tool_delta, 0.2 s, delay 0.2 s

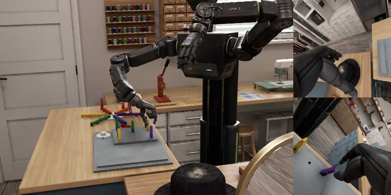R 3 460 1352, 15 98 -16, 98 -13 16, 12, tips 12 22 104, 13 57 105, 6 37 62, -9 33 55, -18 33 50. L 144 162 1120, 0 100 0, 63 0 77, 81, tips 13 10 103, 18 -89 104, 3 -90 105, -11 -90 102, -24 -88 86. Base. Camera 557, -1 24 97, 100 4 0

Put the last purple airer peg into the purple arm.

R506496530t500500500i500499500m500500500r500500500l500500500 L500500500 B500500500
